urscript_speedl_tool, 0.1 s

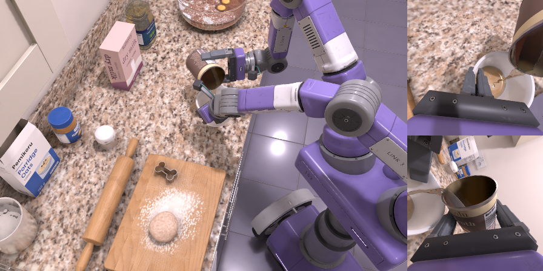R -3 813 800, -99 5 -13, -7 -99 15, 83. L -18 895 691, -38 79 48, 75 -4 66, 9. Camera 967, -1 83 56, 100 1 0

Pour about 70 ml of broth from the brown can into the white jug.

speedl(in_tool([-0.016, 0.003, 0.010, 0.17, 0.01, 0.58]), a=5) # right
rq_move(56) # right
speedl(in_tool([0.000, 0.000, 0.000, 0.00, 0.00, 0.00]), a=5) # left
rq_move(255) # left
